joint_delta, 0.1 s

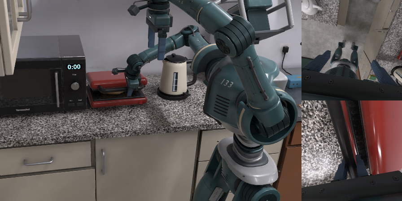R joints 46 99 -66 111 -117 75 19, 319 -583 113, 3 -43 -90, 3 -90 43, 22. L joints 149 6 -105 69 147 -105 63, 352 -10 526, 0 0 -100, 0 -100 0, 110. Torso joints 464. Camera 668 1105 915, -24 -86 -44, -97 24 5

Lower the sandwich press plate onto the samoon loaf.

R500503499501503495502497 L500500500501500500500500
